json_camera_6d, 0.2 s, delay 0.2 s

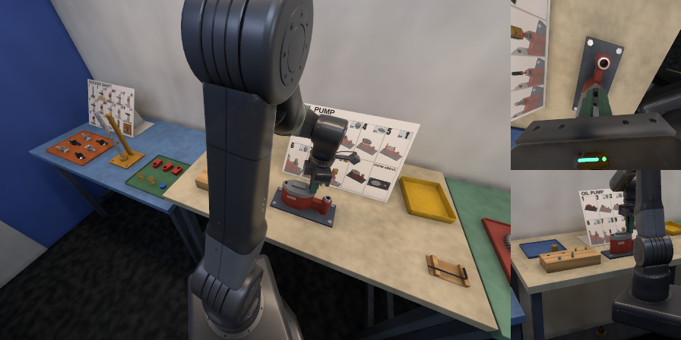R 194 62 662, 0 72 70, -6 70 -72, 9. Camera 1477, 0 -72 -69
{"arm": {"position": [0.194, 0.062, 0.662], "rotation": [0.998, 0.043, -0.043, -0.061, 0.695, -0.716], "gripper": 0.009}}

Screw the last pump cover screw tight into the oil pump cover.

{"arm": {"position": [0.194, 0.063, 0.662], "rotation": [0.567, 0.572, -0.593, -0.823, 0.390, -0.412], "gripper": 0.000}}
